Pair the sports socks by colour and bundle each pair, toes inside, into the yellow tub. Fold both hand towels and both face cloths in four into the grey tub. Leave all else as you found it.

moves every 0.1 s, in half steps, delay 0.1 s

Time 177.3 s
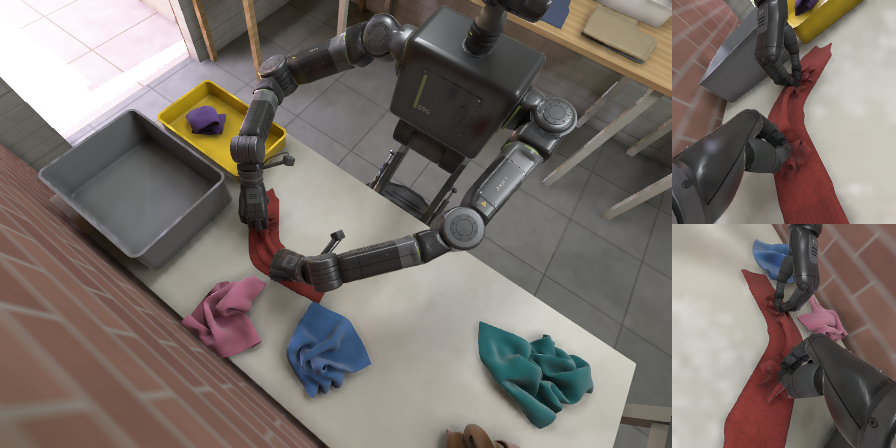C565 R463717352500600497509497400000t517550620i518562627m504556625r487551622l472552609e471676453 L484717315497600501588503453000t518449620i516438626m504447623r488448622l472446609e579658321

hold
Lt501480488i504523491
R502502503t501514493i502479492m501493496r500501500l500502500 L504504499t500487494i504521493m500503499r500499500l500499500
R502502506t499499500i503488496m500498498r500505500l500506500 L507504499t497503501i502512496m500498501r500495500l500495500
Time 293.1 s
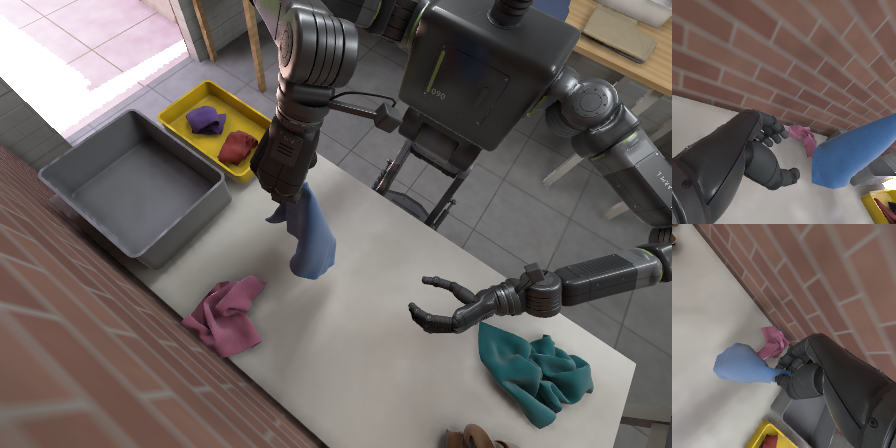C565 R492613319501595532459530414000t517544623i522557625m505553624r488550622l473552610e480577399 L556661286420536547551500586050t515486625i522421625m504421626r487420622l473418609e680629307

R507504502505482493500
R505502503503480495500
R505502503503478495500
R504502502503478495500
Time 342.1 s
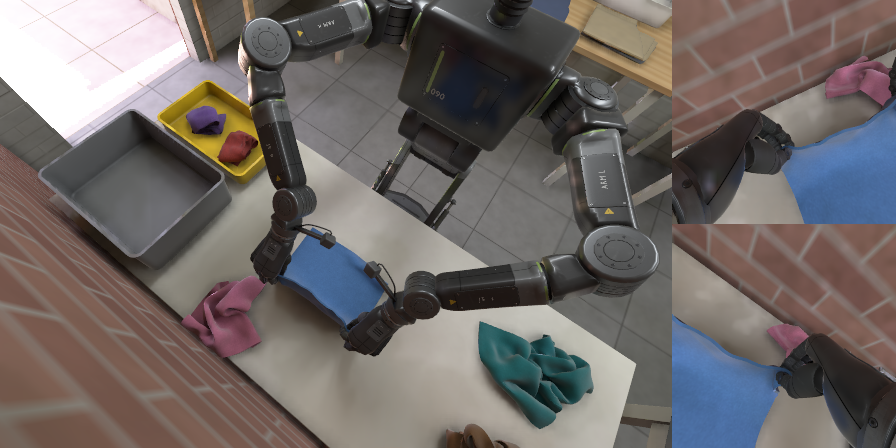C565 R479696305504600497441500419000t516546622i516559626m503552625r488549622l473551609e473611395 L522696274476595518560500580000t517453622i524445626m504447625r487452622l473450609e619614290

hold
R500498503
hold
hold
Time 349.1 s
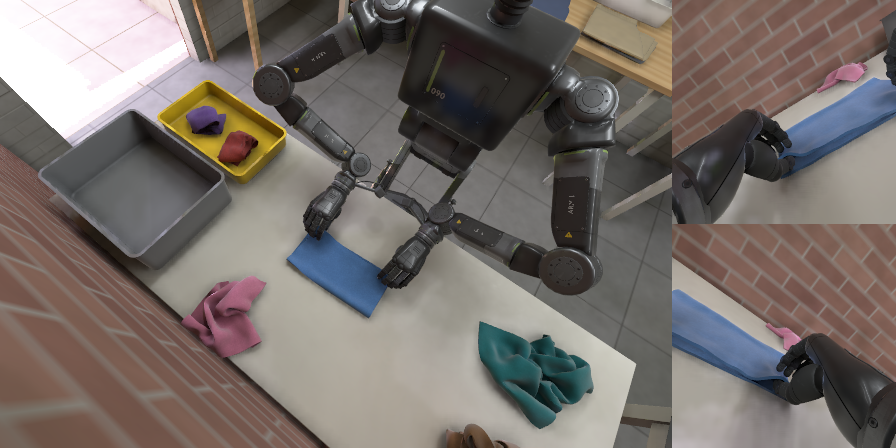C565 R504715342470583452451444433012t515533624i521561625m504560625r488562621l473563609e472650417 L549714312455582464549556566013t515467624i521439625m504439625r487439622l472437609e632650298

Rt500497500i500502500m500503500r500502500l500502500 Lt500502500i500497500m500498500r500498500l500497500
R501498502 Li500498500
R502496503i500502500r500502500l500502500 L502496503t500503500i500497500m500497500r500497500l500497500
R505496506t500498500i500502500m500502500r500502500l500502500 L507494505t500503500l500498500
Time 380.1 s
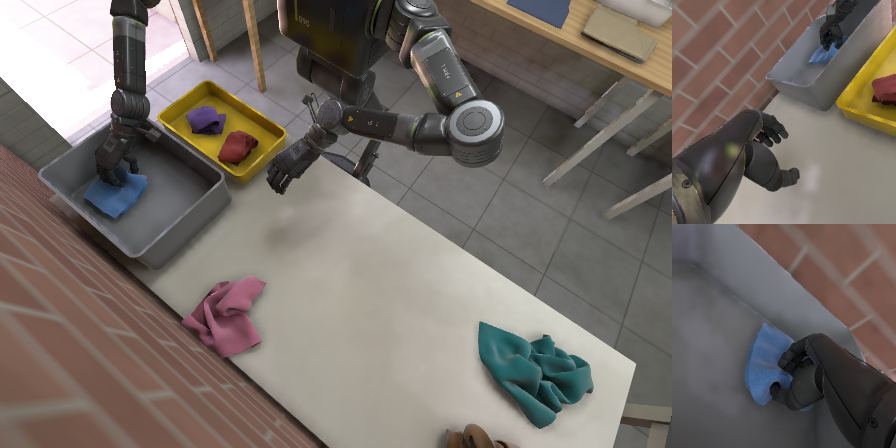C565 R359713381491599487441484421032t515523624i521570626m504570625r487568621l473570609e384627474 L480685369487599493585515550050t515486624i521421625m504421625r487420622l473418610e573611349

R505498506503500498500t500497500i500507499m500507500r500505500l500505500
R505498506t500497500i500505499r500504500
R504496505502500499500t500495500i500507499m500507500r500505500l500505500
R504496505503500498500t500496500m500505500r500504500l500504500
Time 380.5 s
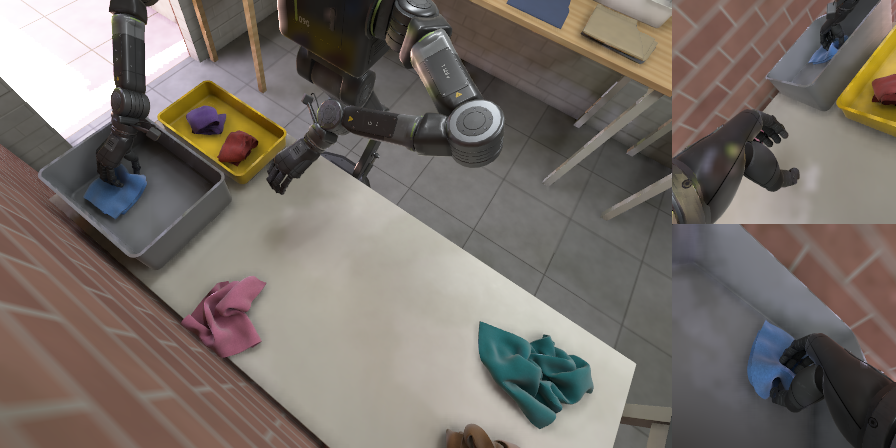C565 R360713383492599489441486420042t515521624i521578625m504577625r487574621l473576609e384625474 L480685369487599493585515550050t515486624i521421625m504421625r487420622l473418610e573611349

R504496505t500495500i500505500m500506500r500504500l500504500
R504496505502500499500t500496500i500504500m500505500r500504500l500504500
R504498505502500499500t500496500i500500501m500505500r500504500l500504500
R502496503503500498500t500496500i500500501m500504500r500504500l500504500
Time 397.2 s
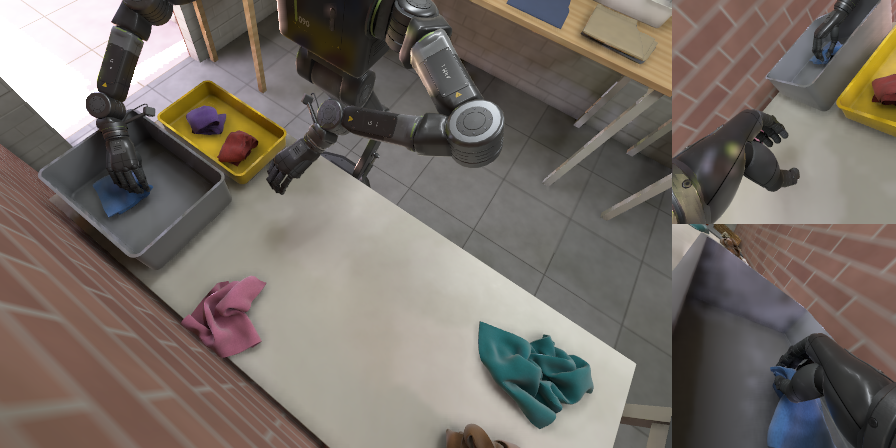C565 R375710374513592463533461414008t516540623i522562627m504563627r488559622l473555609e387636471 L480685369487599493585515550050t515486624i521421625m504421625r487420622l473418610e573611349

Rt502517493i498485494m500490496
R503498500i498485495r500497499
R503496498t501512496i499488496m500492497l500502500
R505496496t500501500i500495498m500496498r500501499l500506500
R505494496t499494501i500499499m500498499r500503499l500507500
R505494496t499494501l500506500
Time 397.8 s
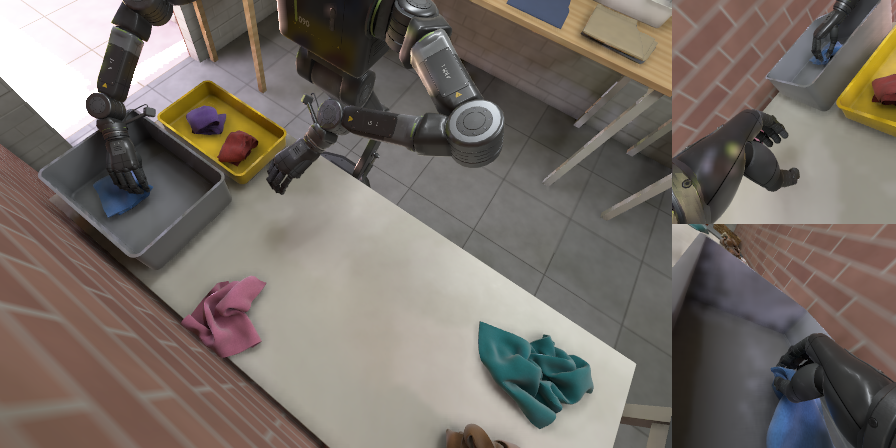C565 R375710374514592463533461414010t516537624i522561626m504563627r487560622l473559609e387636471 L480685369487599493585515550050t515486624i521421625m504421625r487420622l473418610e573611349

R505494496t499492500i499503499m501502498r500505500l500506500
R505496496t500496500i499502499m501500498r500502500l500503500
R503496495t500493500i500505500m501505499r500505500l500506500
R503496495m500503500r500502500l500503500
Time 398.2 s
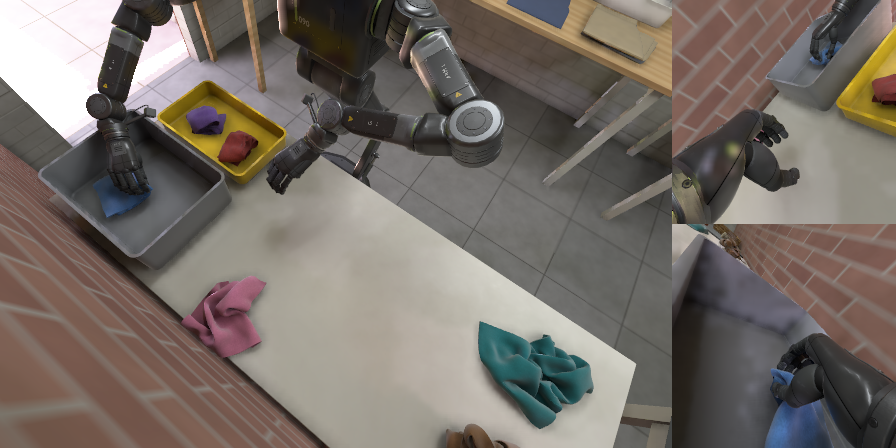C565 R376709373514592463533461414020t515529624i521563625m504563625r487564621l473565609e387636471 L480685369487599493585515550050t515486624i521421625m504421625r487420622l473418610e573611349

R505494496t500494500i500505501m500505501r500505500l500506500
R505494496t500499500r500503500l500503500
R505494496t500498500i500505500m500505500r500505500l500505500
R505496496t500499500i500502500m500502500r500502500l500502500
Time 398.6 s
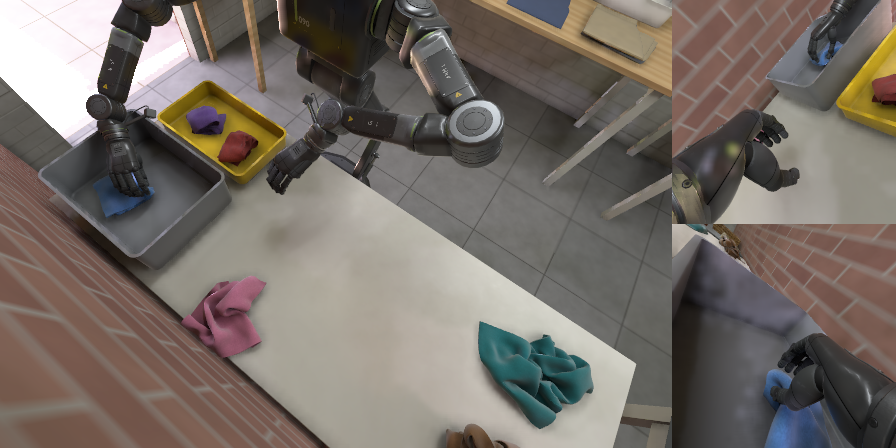C565 R377709372514592463533461414030t515523625i521568626m504569625r487569621l473571609e387636470 L480685369487599493585515550050t515486624i521421625m504421625r487420622l473418610e573611349

R505496496t500496500i500505500m500505500r500505500l500505500
R503496495t500499500i500502500m500502500r500502500l500502500
R503494495t500495500i500506500m500506500r500506500l500506500
R505494496
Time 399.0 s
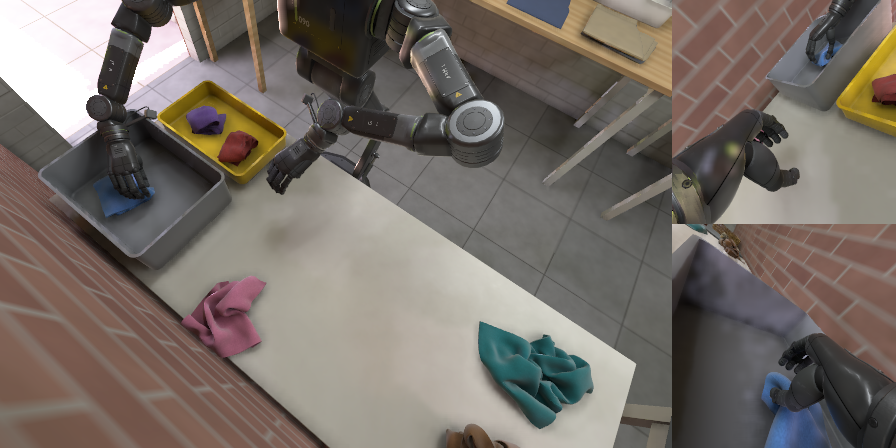C565 R377708370513592463533461414037t515521625i521573626m504573625r487573621l473575609e388636469 L480685369487599493585515550050t515486624i521421625m504421625r487420622l473418610e573611349

hold
R503498500
hold
hold
R503486508503500500500t500498500i500501500m500501500r500501500l500501500
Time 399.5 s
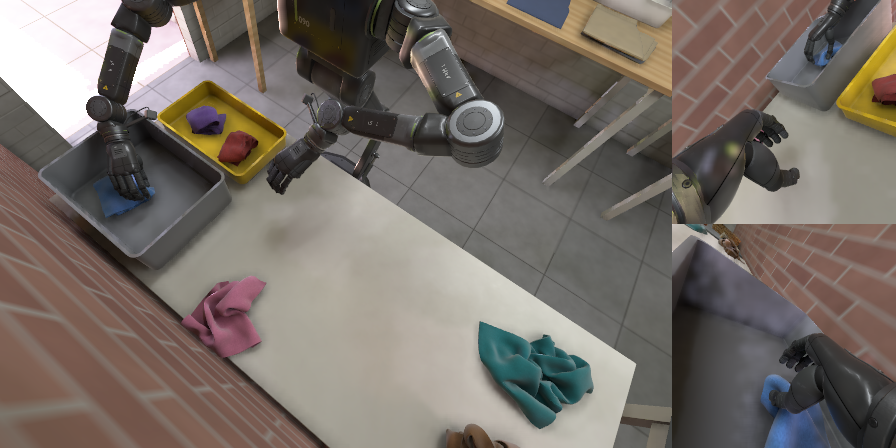C565 R378708370513592463533461414045t515517625i521577626m504577625r487578621l473580609e388636469 L480685369487599493585515550050t515486624i521421625m504421625r487420622l473418610e573611349

R504474512503502500500
R503466513504504502500t500495500i500505500m500505500r500505500l500504500
R504468512504504502500t500498500i500502500m500502500r500502500l500502500
R505472509504504502500t500494500i500506500m500505500r500506500l500505500
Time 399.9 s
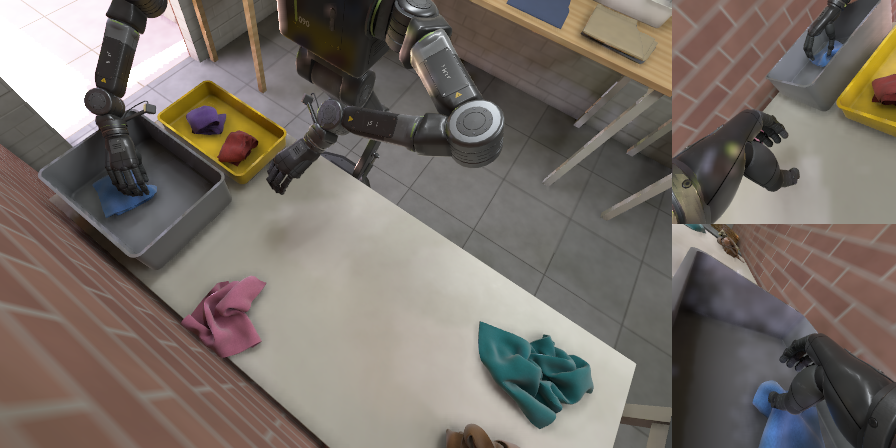C565 R378703372512593465531463412051t515514625i521580626m504580625r487580621l473582609e386631471 L480685369487599493585515550050t515486624i521421625m504421625r487420622l473418610e573611349

R502478506504506502500t500498500i500502500m500502500r500502500l500502500
R502482503506508501500t500496500i500504500m500504500r500504500l500502500
R501484502506508501500l500502500
R501484502504510502500t500497500i500503500m500503500r500503500l500503500
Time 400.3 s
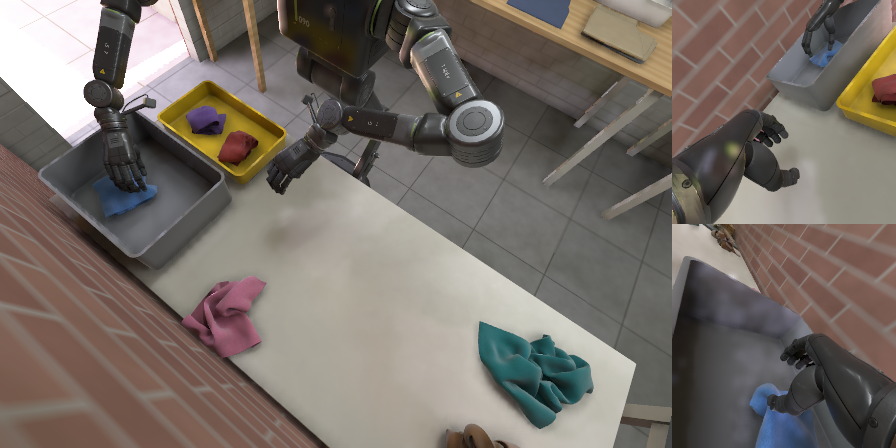C565 R379699373510594468527467410059t515510625i521584626m504584625r487584621l473585609e384625474 L480685369487599493585515550050t515486624i521421625m504421625r487420622l473418610e573611349

R500486500504512502500t500497500m500502500l500503500
R502486499504512502500i500502500m500502500r500502500l500502500
R502486496506512501500t500498500i500502500m500502500r500502500l500502500
R502486496506514501500
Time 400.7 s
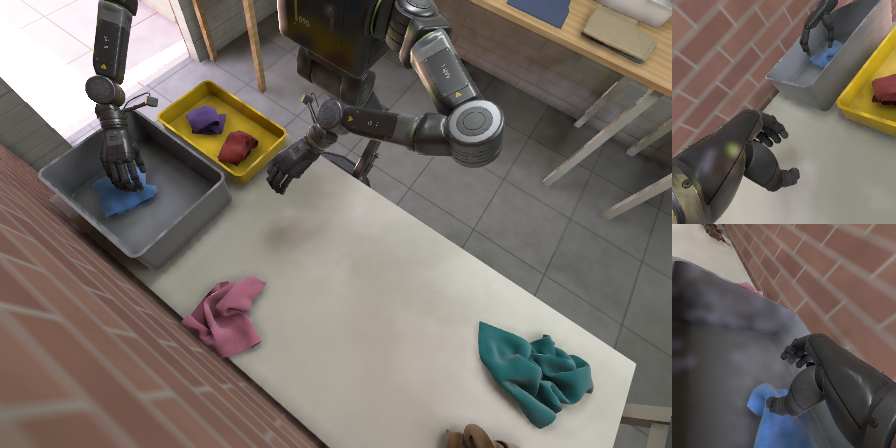C565 R378697372506595470520470407064t515507625i521586626m504586625r487587621l472589609e383620474 L480685369487599493585515550050t515486624i521421625m504421625r487420622l473418610e573611349

R500486497503518500500t500498500i500502500m500502500r500502500l500501500
R500488497503520500500
R500488497506520501500t500498500m500502500l500501500
R499488496506520501500
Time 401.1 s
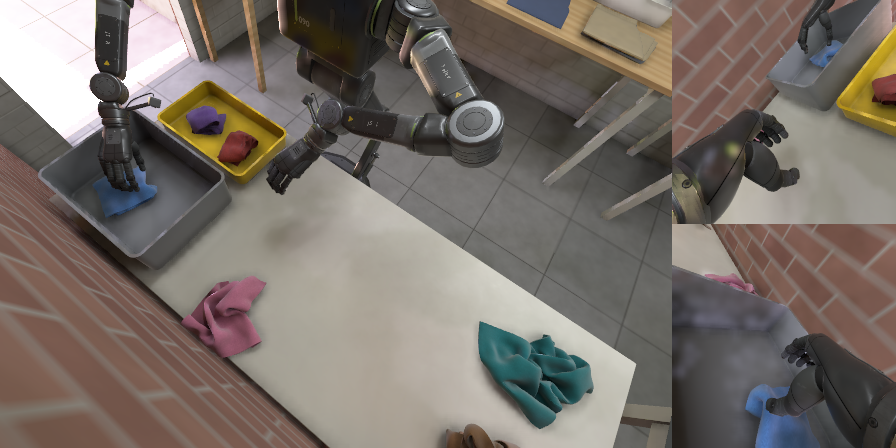C565 R378695372502596473508473404068t515505625i521588626m504588625r487589622l472591609e383614473 L480685369487599493585515550050t515486624i521421625m504421625r487420622l473418610e573611349

R498490494506522501500t500498500i500502500r501502500l500501499
R498492494506524501500m500501500
R498490491504526499500m500502500r500502500l500503499
R498490491504526499500
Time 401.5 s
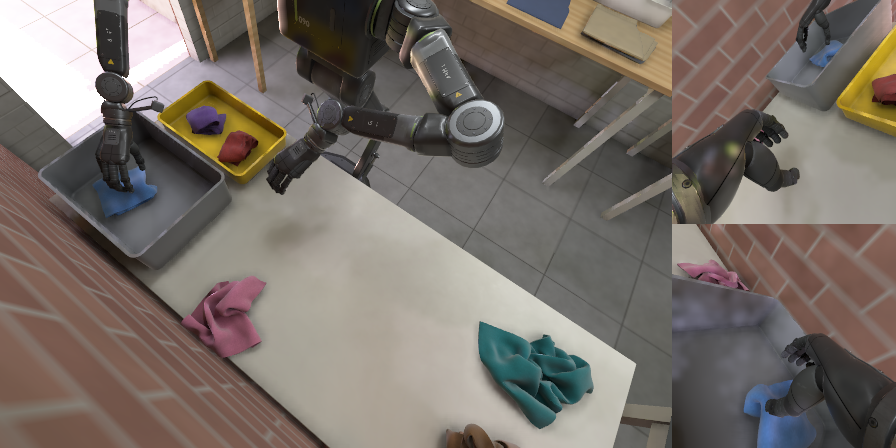C565 R377693370498597476492476403071t515504625i521590626m504590625r488591622l473589609e385606468 L480685368487599493585515550050t515486624i521421625m504421625r487420622l473418610e573611349

R497492490503528500500t500498500i500501500r500501500l499504498
R496492488504530502500m500501500r500501500e520474464
R494492489506530501500i500502500m500502500r500502500l500502499e518482468
R494492489506532498500e518486468
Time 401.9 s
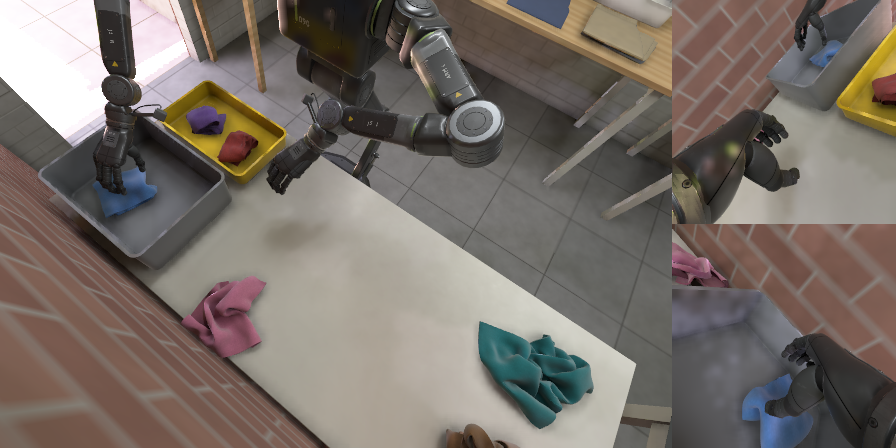C565 R376692368494598480472479406074t515502625i521591626m504592625r488592622l473590609e389600460 L480685368487599493585515550050t515486624i521421625m504421625r487420622l473418610e573611349

R493494488504534499500t500498500i500502500r500502500l499505498e518492468
R493494485504534499500m500501500e520494467
R493496485503534498500i500502500m500501500r500502500e520500464
R492496481503536498500m500501500r500501500e516510469
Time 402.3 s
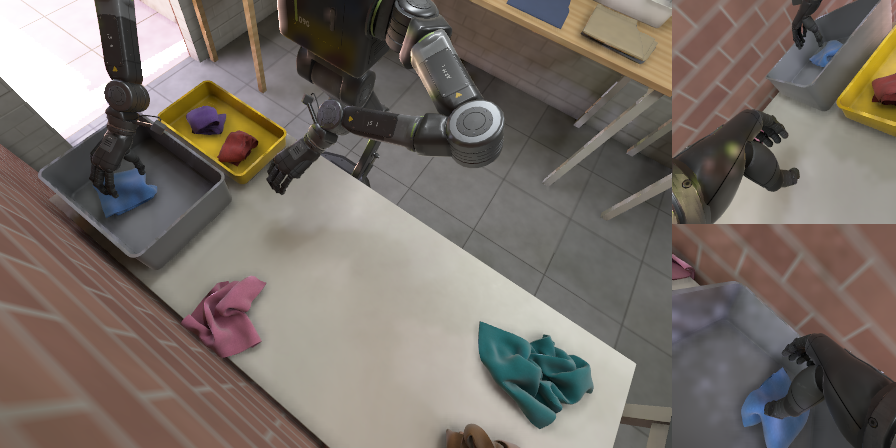C565 R374691365491598485450483415078t514500625i521593626m504593625r487594622l473592608e393598454 L480685368487599493585515550050t515486624i521421625m504421625r487420622l473418610e573611349

R494498482503536498500m500501500e510522477
R497498490503522498500e505520483
hold
R498496501
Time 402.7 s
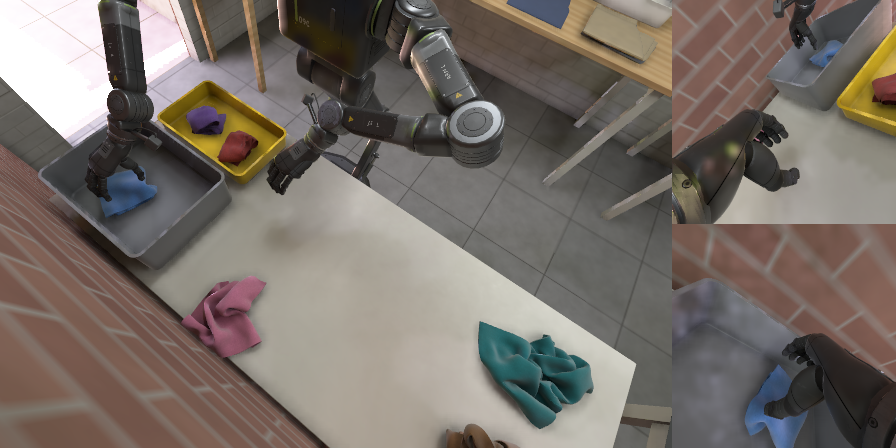C565 R373691362491599489434486427080t514500625i521594626m504594625r487595622l473593608e395600449 L480685368487599493585515550050t515486624i521421625m504421625r487420622l473418610e573611349

R500498503498500501500
hold
hold
hold
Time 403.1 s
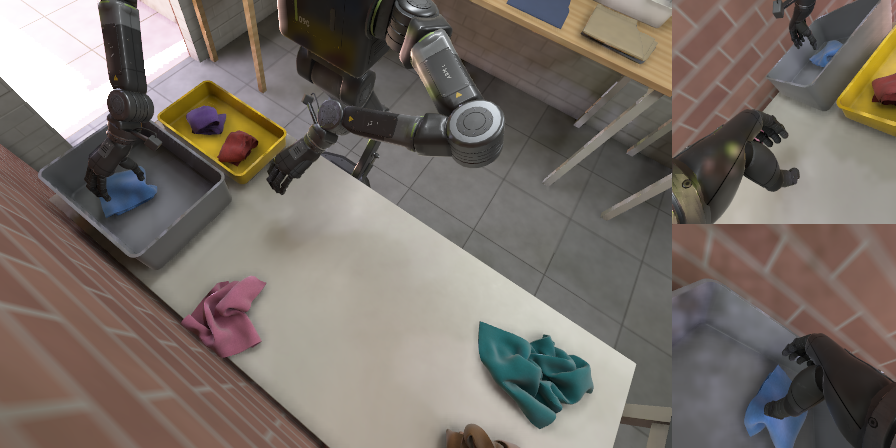C565 R373691362490599489434485427080t514500625i521594626m504594625r487595622l473593608e395601449 L480685368487599493585515550050t515486624i521421625m504421625r487420622l473418610e573611349

hold
R500496503
R498496504
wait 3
R497498515502486499500r500498500l500501500e488500520
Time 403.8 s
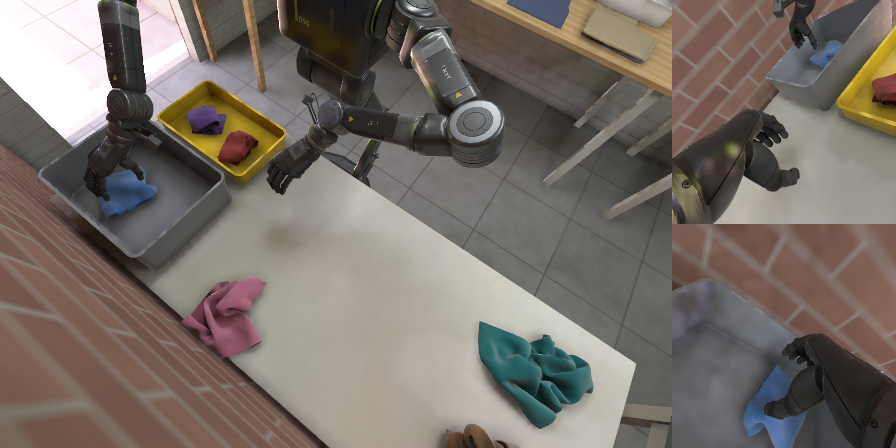C565 R373691362490599489434485427080t514500625i521594626m504594625r487595622l473593608e395601450 L480685368487599493585515550050t515486624i521421625m504421625r487420622l473418610e573611349

R492498529505472496500t501506501i500498500m500498500r500496500l500499500e474506541
R489498537505466496500t501501500i500500499r500498500e471504551
R489500537505468496500t500503500i500497500m500495500r500495500l500498501e478502540
R490502536505470496500t500501499i500496500m500495500e485496535
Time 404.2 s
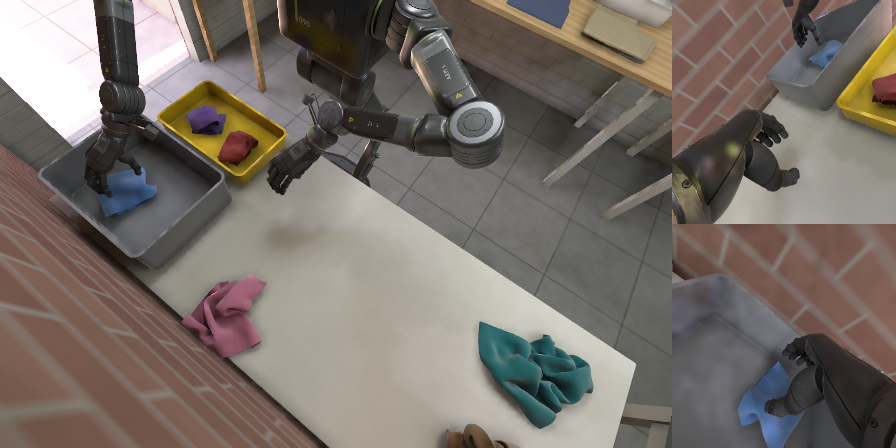C565 R372691366493599490446488417075t515503625i521593626m504593625r487592622l473592608e391601456 L480685368487599493585515550050t515486624i521421625m504421625r487420622l473418610e573612349

R493502533506470498500t500502499i500495500m500495500r500495500l500496501e489496524
R494502531506472498500t500503500i500496500m500496500e492496522
R492502532504476499500t500505500i500496500m500495500r500496500l500496500e486508531
R493504533503478498500t500505500i500495500e480526542
